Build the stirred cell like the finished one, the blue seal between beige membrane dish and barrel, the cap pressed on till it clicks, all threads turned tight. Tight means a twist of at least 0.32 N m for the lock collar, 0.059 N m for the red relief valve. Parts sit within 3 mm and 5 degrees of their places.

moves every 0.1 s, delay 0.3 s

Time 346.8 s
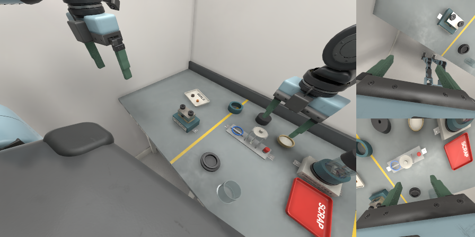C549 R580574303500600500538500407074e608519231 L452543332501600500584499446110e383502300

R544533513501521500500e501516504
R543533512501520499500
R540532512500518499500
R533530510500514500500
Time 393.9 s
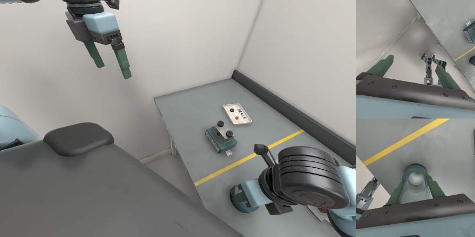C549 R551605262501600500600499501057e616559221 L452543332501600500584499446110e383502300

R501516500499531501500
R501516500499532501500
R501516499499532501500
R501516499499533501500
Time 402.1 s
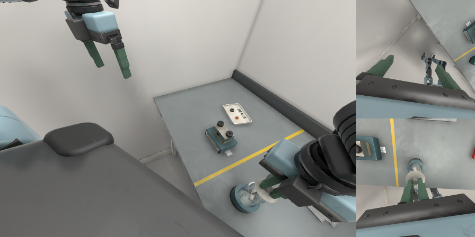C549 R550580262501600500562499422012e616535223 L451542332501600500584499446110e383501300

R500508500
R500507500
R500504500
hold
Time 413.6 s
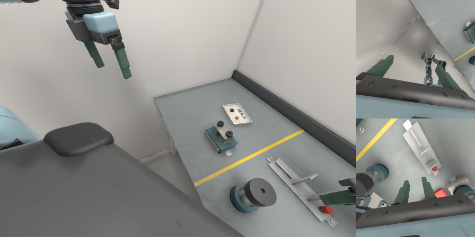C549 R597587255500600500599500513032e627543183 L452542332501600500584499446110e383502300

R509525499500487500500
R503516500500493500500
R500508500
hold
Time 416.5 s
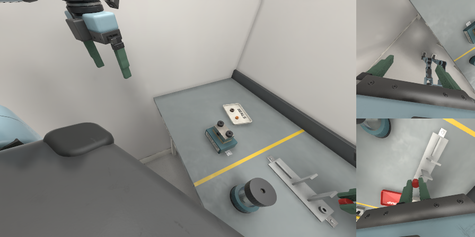C549 R594585255500600500541499591017e627541186 L452542332501600500584499446110e383501300

R461491505500459501500
R460491505500459500500e494495532
R459491505500459500500e490492536
R458491506500460500500
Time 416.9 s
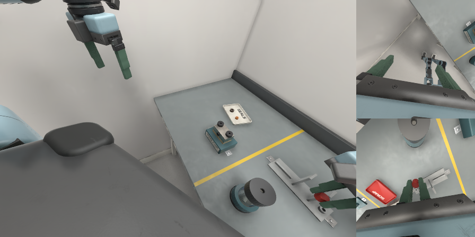C549 R577581258500600500479500598017e625540199 L452543332501600500584499447110e383501300

R459494506500464500500
R462497505500470501500
R474502503500480501500
R487505501500490500500
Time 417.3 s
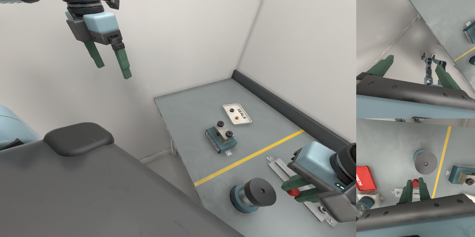C549 R559577261500600500427500569017e620537216 L452543332501600500584499446110e383501300

R495504500500496500500
R499502500
hold
hold
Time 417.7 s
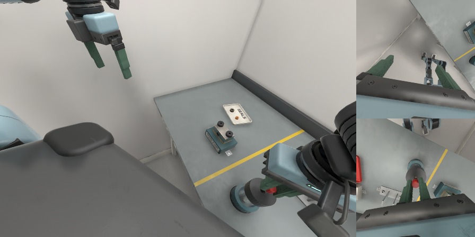C549 R551578262500600500415500553017e616538223 L452543332501600500584499446110e383501300

hold
R500504500
R500508500501500500500
R500509500
R500508500
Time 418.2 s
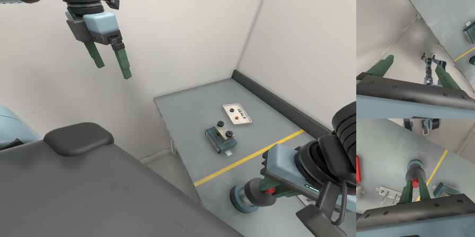C549 R551578262500600500415500553017e616539223 L452543332501600500584499446110e383501300

R500506501
R500504501
hold
hold
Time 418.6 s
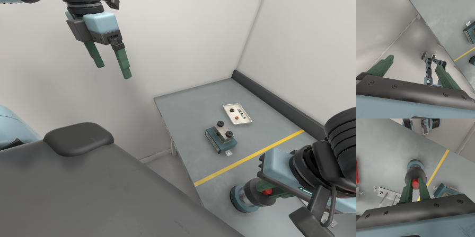C549 R551582262500600500415500553017e616541223 L452543332501600500584499447110e383501300

R500502500500519500500
R500502500500539500500e502495498
R500503500500549500500
R500503500500554500500
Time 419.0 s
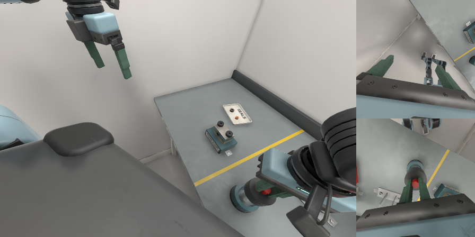C549 R551582262500600500421500562017e616541223 L452543332501600500584499446110e383501300

R500503500500557500500
R500503500500559501500e501496498
R500503500500560501500
R500503500499560500500
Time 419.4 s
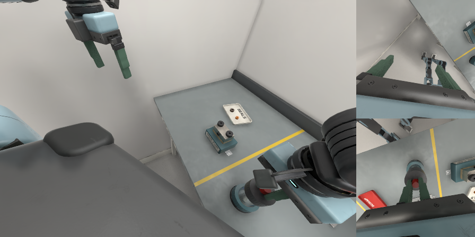C549 R551582262500600501488499599017e616538223 L452542332501600500584499446110e383501300

R500503500499560500500e500495500
R500503499499560500500
R500503499500559501500
R500503499499559501500e499494499
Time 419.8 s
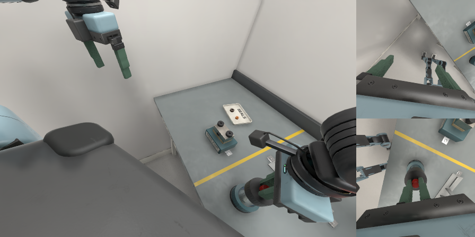C549 R551582262501600501570499571017e616536223 L452542332501600500584499447110e383501300

R500503499499560501500
R500503499499560500500
R500503499499560501500
R499503499499559501500e501495498
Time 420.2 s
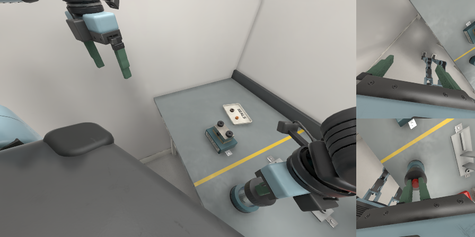C549 R551582262501600501599499490017e617533222 L452542332501600500584499446110e383501300

R499503499499559501500
R499503499499559501500
R499503499499555501500
R499503499499547500500e500493499
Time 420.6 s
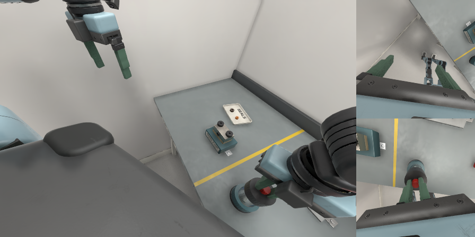C549 R551582262500600500555500416017e616530222 L451542332501600500584499446110e383501300

R499503499499529500500
hold
R499503500500502501500
hold
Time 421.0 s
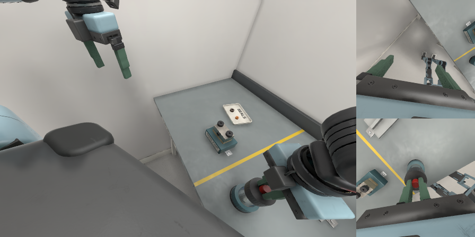C549 R551582262501600500492500400017e616528221 L451542332501600500584499447110e383501300

hold
R499502500
R500501500499500500511
hold
hold
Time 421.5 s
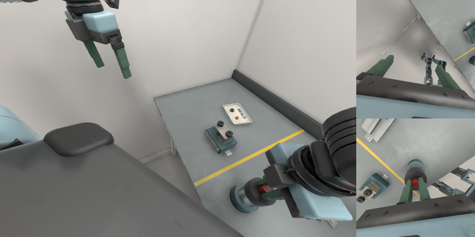C549 R551582262500600500490500400017e616528221 L451542332501600500584499447110e383501300

hold
R500499500500498500500
R500499500500483500500
R500500500500466500500
R500501500501453500500
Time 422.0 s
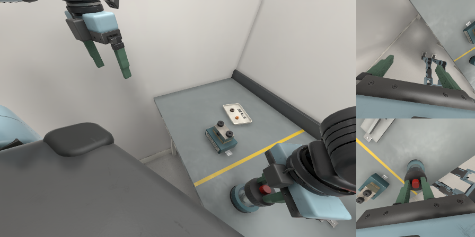C549 R551582262500600499490499400028e616528221 L451542332501600500584499446110e383501300

R500500500501445500500e500506501
R500500500500442500500
R500500500500441500500
R500500500500441500500e500505501
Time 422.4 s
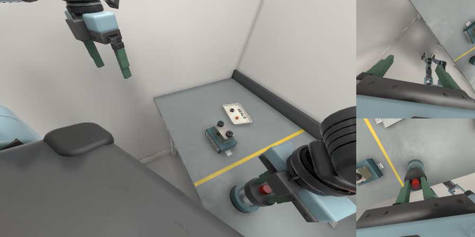C549 R551582262500600500545500410028e616530221 L451542332501600500584499446110e383501300

R500500500500441500500
R500500500500441500500
R500500500500441500500e501504500
R500500500500441500500
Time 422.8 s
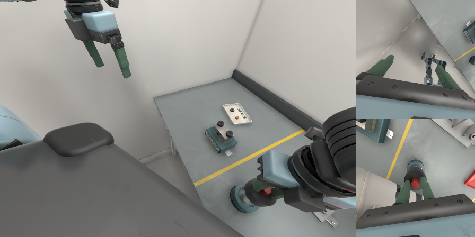C549 R551582262501600500598499479028e617533222 L451542332501600500584499446110e383501300

R500500500500441500500
R500501500501441500500e500505500
R500500501501441500500
R500500500500441500500
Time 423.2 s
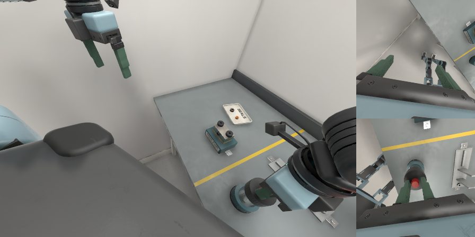C549 R551582262500600500578500563028e617536222 L451542332501600500584499446110e383501300

R500500500500441500500
R500500500501441500500e500504500
R500500500501441500500
R500500500501441500500
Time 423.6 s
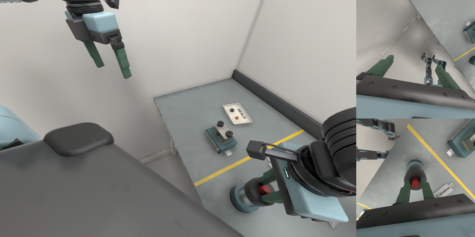C549 R551582262500600500500500600028e617539223 L451542332501600500584499447110e383501300

R500500500500441500500e498504502
R500500500500440499500
R500500500501441500500
R500501500500441500500e501505500
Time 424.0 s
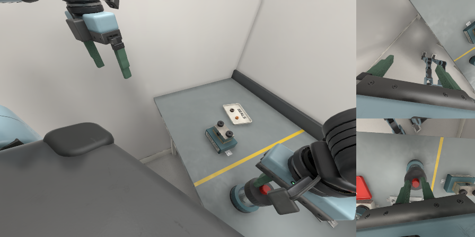C549 R551582262500600500422499563028e616541223 L452542332501600500584499446110e383501300

R500500500500442500500
R500500500500446500500
R500500500500455500483
R500500500501473500500e501499499
